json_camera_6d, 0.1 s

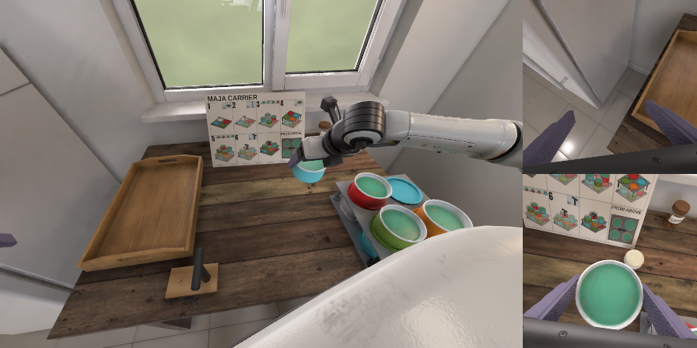R 150 -37 554, -10 19 98, 99 -11 12, 104. L -518 159 284, -39 34 86, 68 -53 51, 128. Base. Camera 546, 0 -70 -72
{"right": {"position": [0.150, -0.037, 0.554], "rotation": [-0.131, -0.976, 0.176, 0.987, -0.111, 0.118], "gripper": 0.104}, "left": {"position": [-0.518, 0.159, 0.284], "rotation": [-0.628, -0.778, 0.025, 0.675, -0.528, 0.514], "gripper": 0.128}, "base": [0.000, 0.000, 0.000]}

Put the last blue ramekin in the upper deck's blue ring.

{"right": {"position": [0.192, -0.047, 0.543], "rotation": [-0.049, -0.982, 0.183, 0.998, -0.043, 0.039], "gripper": 0.091}, "left": {"position": [-0.518, 0.159, 0.284], "rotation": [-0.628, -0.778, 0.025, 0.675, -0.528, 0.515], "gripper": 0.128}, "base": [0.000, 0.000, 0.000]}
